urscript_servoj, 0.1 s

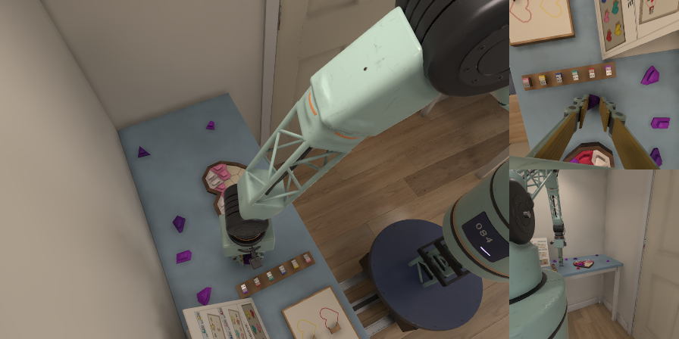R joints 19 53 104 0 23 -92, 759 -250 33, 0 0 -100, 96 -28 0, 29. Torso joints 202. Base. Camera 860 -7 986, -22 -45 -87, -90 43 1
servoj([0.3302, 0.9234, 1.8129, -0.0008, 0.4081, -1.6126])
rq_move(213)
set_torso([0.202])
set_base([0.000, 0.000, 0.0000])

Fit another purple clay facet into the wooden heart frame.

servoj([0.3303, 0.9248, 1.8127, -0.0007, 0.4069, -1.6127])
rq_move(234)
set_base([0.000, 0.000, -0.0001])
